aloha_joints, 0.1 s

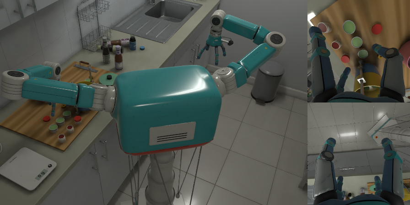R joints 81 88 -56 120 111 -100 -37, 361 -344 300, 0 0 -100, 0 100 0, 126, tips 0 -73 123, 72 0 123, 0 72 123, -72 0 123. L joints 60 110 -76 125 -83 67 102, 301 478 137, 0 0 -100, 29 96 0, 75, tips 0 49 123, 94 0 110, 0 -40 123, -96 0 108. Torso joints 521. Base. Camera -930 267 1167, 74 -17 -66, -21 -98 2
[1.048, 1.924, -1.328, 2.185, -1.447, 1.172, 1.772, 0.59, 0.000, 0.049, 0.123, 0.094, 0.000, 0.110, 0.000, -0.040, 0.123, -0.096, 0.000, 0.108, 1.413, 1.535, -0.981, 2.086, 1.935, -1.740, -0.644, 1.00, 0.000, -0.073, 0.123, 0.072, 0.000, 0.123, 0.000, 0.072, 0.123, -0.072, 0.000, 0.123, 0.521, 0.000, 0.000, 0.000]

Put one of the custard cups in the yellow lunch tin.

[0.957, 1.919, -1.388, 2.184, -1.533, 1.044, 1.938, 0.50, 0.000, 0.040, 0.123, 0.096, 0.000, 0.109, 0.000, -0.035, 0.123, -0.096, 0.000, 0.108, 1.413, 1.535, -0.981, 2.086, 1.934, -1.740, -0.645, 1.00, 0.000, -0.073, 0.123, 0.072, 0.000, 0.123, 0.000, 0.072, 0.123, -0.072, 0.000, 0.123, 0.521, 0.000, 0.000, -0.001]
